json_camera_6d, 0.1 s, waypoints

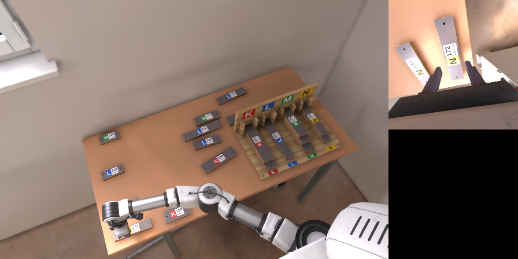R -291 421 1239, 4 54 84, 36 78 -52, 56. Base. Camera 1322, -5 -54 -84
{"arm": {"position": [-0.291, 0.421, 1.239], "rotation": [0.934, -0.320, 0.162, 0.356, 0.778, -0.517], "gripper": 0.056}, "base": [0.000, 0.000, 0.000]}

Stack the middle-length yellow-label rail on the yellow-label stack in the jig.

{"arm": {"position": [-0.291, 0.424, 1.244], "rotation": [0.928, -0.331, 0.171, 0.370, 0.775, -0.513], "gripper": 0.056}, "base": [0.000, 0.000, 0.000]}
